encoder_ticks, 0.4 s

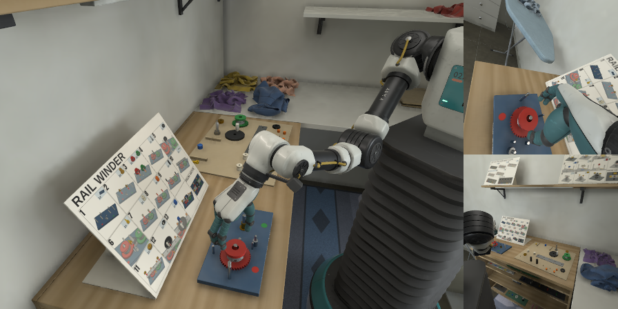R joints 46 -11 66 -9 -73 -1, 669 -127 101, 0 -1 -100, 100 9 0, 65, tips 15 7 124, 24 87 126, 6 87 125, -10 40 66, -22 39 59. Torso joints 345. Base. Camera 936 280 642, -45 -71 -54, -85 53 0
2569,1919,2801,1947,1219,2042,65,15,7,124,24,87,126,6,87,125,-10,40,66,-22,39,59,345,0,0,2048

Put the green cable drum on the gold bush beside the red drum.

2574,1919,2804,1948,1210,2042,66,15,6,124,24,87,126,6,87,125,-10,40,65,-21,39,60,345,0,0,2048
